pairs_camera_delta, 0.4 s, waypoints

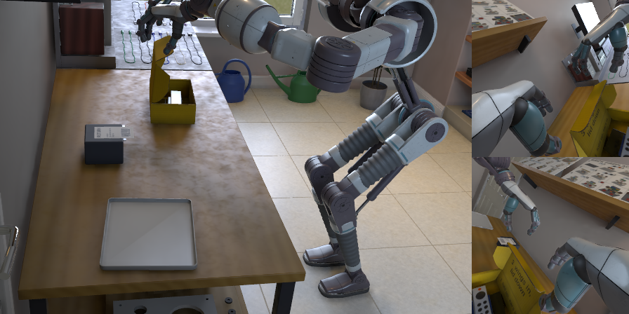R -240 -470 2036, -37 90 22, -65 -8 -75, 74, tips 21 17 153, 30 97 155, 6 126 155. L -247 -361 1828, -38 72 58, 81 57 -17, 59, tips 21 -18 153, 30 -97 155, 6 -98 154. Base. Camera 1633, 9 -87 -48

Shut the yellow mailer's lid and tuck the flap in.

R: position x=-34 y=-13 z=+12 rotation rx=+1.2 ry=-0.3 rz=-1.2 grip=-8 thumb thumb_x=+0 thumb_y=+0 thumb_z=+0 index index_x=+0 index_y=+0 index_z=+0 middle middle_x=+0 middle_y=-18 middle_z=+0 | L: position x=+0 y=+0 z=+1 rotation rx=-0.1 ry=+0.0 rz=+0.1 grip=+1 thumb thumb_x=+0 thumb_y=+1 thumb_z=+0 index index_x=+0 index_y=+0 index_z=+0 middle middle_x=+0 middle_y=+1 middle_z=+0 | base forward=+0 left=+0 turn_left=+0.0
